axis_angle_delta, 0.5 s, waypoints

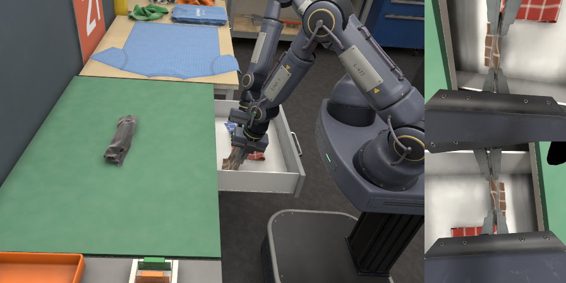R 426 -123 707, 17 47 -87, 98 0 19, 5. L 425 -38 709, 19 -11 -98, -98 0 -19, 4. Base. Camera 565 820 1443, -4 -79 -61, -100 -1 7

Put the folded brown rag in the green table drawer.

right position: -4.7 -0.1 -3.3; rotation: 0.07 -1.00 0.01 1.8; gripper: 0.0
left position: -4.7 0.0 -3.3; rotation: -0.05 -1.00 0.00 1.6; gripper: 0.0
base: 0.0 0.0 0.0
